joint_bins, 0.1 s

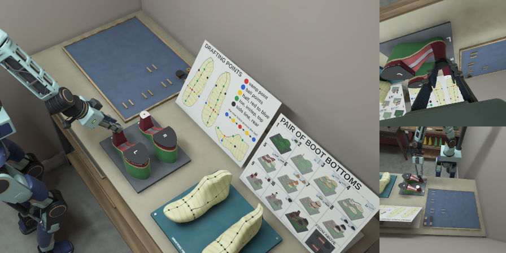R joints 72 22 17 126 63 25 -113, 392 -319 139, 57 0 -82, 1 100 0, 32. Torso joints 411. Base. Camera 8 -1260 1323, 39 50 -77, 79 -61 1

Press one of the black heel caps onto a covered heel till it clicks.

128 129 128 128 129 127 126 37 128 128 128 128
